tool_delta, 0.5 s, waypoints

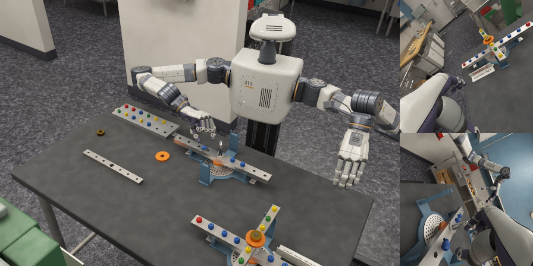R 35 857 1074, 21 81 -54, 91 -36 -18, 23, tips 15 20 125, 15 74 126, 7 43 74, -10 40 66, -21 39 59. L 441 758 797, 0 100 0, 41 0 91, 96, tips 15 12 123, 21 -106 124, 4 -106 125, -13 -107 122, -28 -104 102. Base. Camera 971, 1 61 79, 100 -2 0

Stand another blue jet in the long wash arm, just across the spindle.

R501492501472499433499t500500500i500500500r500500500l500500500 L500500500 B500500500
